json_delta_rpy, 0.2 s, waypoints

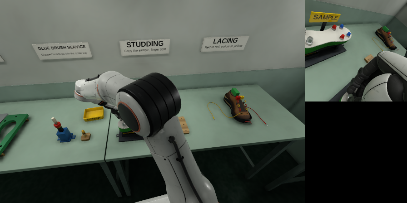R 599 182 148, 1 1 -100, 27 -96 0, 3, tips 21 54 176, 34 78 179, 8 78 177, -14 60 80, -31 60 72. Base. Camera 23 140 761, 73 -17 -67, -22 -97 0

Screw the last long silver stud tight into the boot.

{"arm": {"position": {"x": 0.6, "y": -1.2, "z": -0.2}, "rotation": {"roll": -0.6, "pitch": 0.4, "yaw": -48.7}, "grip": 0.00, "thumb": {"thumb_x": 2.5, "thumb_y": 10.4, "thumb_z": -3.1}, "index": {"index_x": -1.2, "index_y": -5.3, "index_z": -2.3}, "middle": {"middle_x": 0.1, "middle_y": -3.3, "middle_z": -1.8}, "ring": {"ring_x": -0.2, "ring_y": 0.3, "ring_z": -0.2}, "little": {"little_x": 0.8, "little_y": -0.5, "little_z": 0.6}}, "base": {"forward": 0.8, "left": 0.5, "turn_left": 0.0}}
